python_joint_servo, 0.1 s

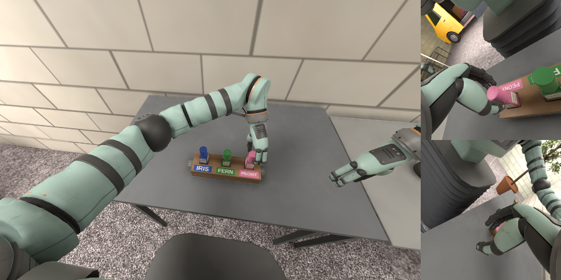R joints 78 104 -77 124 160 -77 -59, 328 -289 172, 0 1 -100, -25 97 1, 34, tips 12 16 105, 20 62 105, 5 63 105. L joints 80 10 -53 64 -122 123 51, 417 -83 104, 1 0 -100, 91 42 1, 33, tips 13 -17 104, 20 -62 105, 6 -62 106. Torso joints 255. Base. Head 8 45. Camera 132 9 525, 61 10 -78, 14 -99 -2
right.servo_j([1.358, 1.816, -1.336, 2.156, 2.790, -1.345, -1.036])
right.gripper.move(0.034)
right.move_thumb(0.012, 0.016, 0.105)
right.move_index(0.020, 0.062, 0.105)
right.move_middle(0.005, 0.063, 0.105)
left.servo_j([1.389, 0.170, -0.931, 1.116, -2.129, 2.148, 0.889])
left.gripper.move(0.033)
left.move_thumb(0.013, -0.017, 0.104)
left.move_index(0.020, -0.062, 0.105)
left.move_middle(0.006, -0.062, 0.106)
torso.move(0.255)
base.move(0.000, 0.000, 0.000)
head.move(0.138, 0.787)

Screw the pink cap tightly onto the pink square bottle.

right.move_middle(0.005, 0.062, 0.105)
left.servo_j([1.201, 0.217, -0.755, 1.377, -2.265, 1.966, 1.475])
